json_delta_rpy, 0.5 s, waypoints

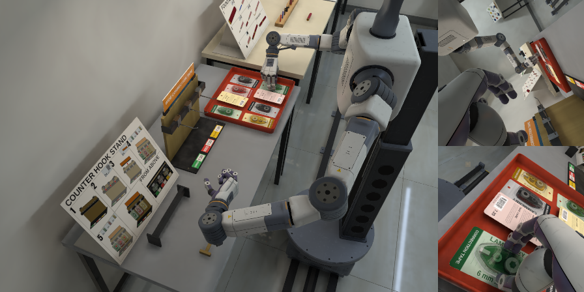R 374 -398 23, -17 2 -99, 17 99 -1, 36, tips 15 19 124, 23 71 125, 6 71 125, -10 40 61, -21 39 55. L 507 396 217, 61 -77 -18, 78 62 0, 49, tips 15 -15 124, 24 -79 125, 6 -80 125, -10 -40 66, -22 -39 60. Base. Camera 343 1162 1182, 14 -68 -72, -98 -19 0

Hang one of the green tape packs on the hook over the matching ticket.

{"right": {"position": {"x": 0.0, "y": 0.0, "z": 40.0}, "grip": 0.23, "thumb": {"thumb_x": 1.0, "thumb_y": 14.1, "thumb_z": -2.4}, "index": {"index_x": -0.3, "index_y": -7.8, "index_z": -0.9}, "middle": {"middle_x": -0.4, "middle_y": -6.1, "middle_z": -0.9}, "ring": {"ring_x": 0.0, "ring_y": 0.5, "ring_z": -3.4}, "little": {"little_x": -0.2, "little_y": 0.6, "little_z": -3.1}}, "left": {"grip": 0.52, "thumb": {"thumb_x": 0.1, "thumb_y": 0.2, "thumb_z": 0.0}, "ring": {"ring_x": -0.1, "ring_y": 0.0, "ring_z": -0.4}, "little": {"little_x": 0.2, "little_y": 0.0, "little_z": 0.1}}}
